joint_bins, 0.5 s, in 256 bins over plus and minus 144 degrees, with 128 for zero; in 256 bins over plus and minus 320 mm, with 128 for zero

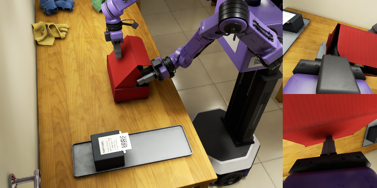R joints 104 10 77 49 -30 -99 66, 632 -28 163, -1 25 -97, -2 97 25, 0. L joints 138 4 30 124 -126 -74 171, 565 103 125, 93 4 -36, 6 -100 3, 26. Torso joints 712. Base. Camera 773 1020 1028, -16 -67 -73, -97 23 0

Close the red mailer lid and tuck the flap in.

128 128 128 128 128 128 128 0 133 146 127 139 121 131 124 0 128 128 128 128
